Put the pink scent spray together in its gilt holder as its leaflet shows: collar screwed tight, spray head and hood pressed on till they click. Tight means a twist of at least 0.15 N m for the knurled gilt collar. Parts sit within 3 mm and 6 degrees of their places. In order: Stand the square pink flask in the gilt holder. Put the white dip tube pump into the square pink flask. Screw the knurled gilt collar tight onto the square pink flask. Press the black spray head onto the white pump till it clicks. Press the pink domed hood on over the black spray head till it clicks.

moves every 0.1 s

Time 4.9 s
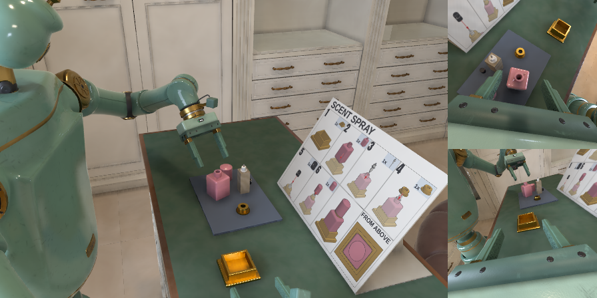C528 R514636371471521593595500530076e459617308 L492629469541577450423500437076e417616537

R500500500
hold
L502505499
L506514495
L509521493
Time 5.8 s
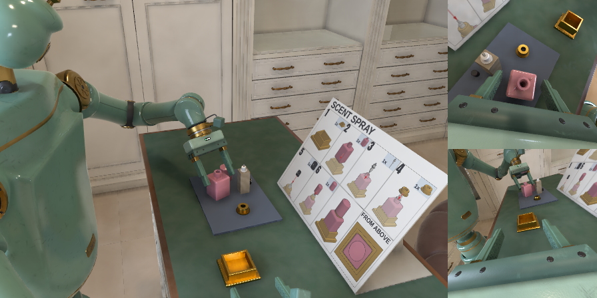C528 R515636371471521593595500530076e459617308 L496643466540577450422500437076e418622533

L500518500
L499514500
hold
hold
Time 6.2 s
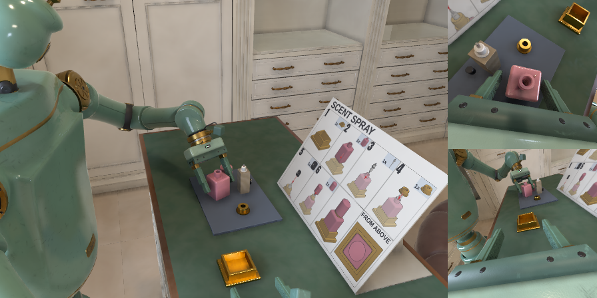C528 R515636371471521593595500530076e459617308 L496648466541577450423500437076e416624532

hold
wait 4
L500499500500500500460
L500499500500500500460
L499499500500500500460
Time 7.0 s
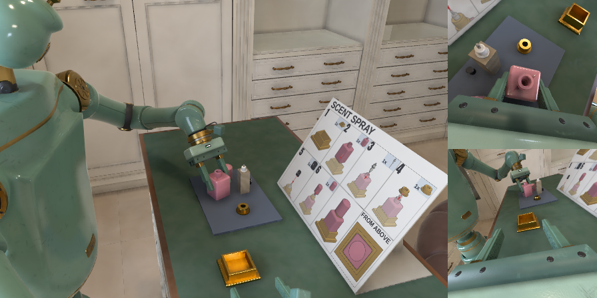C528 R515636371471521593595500530076e459617308 L496647466541577450423500437050e416624532

L499499500500500500490
L499500500500500500490
L500500500500500500490
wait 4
L500487500e504499500
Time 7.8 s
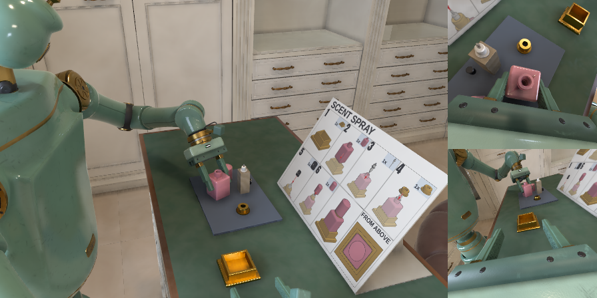C528 R515636371471521593595500530076e459617308 L496647466541577450423500437050e416624532

L500475497500501500500
L501472486500504500500
L502476473500506500500
L503486458500509500500
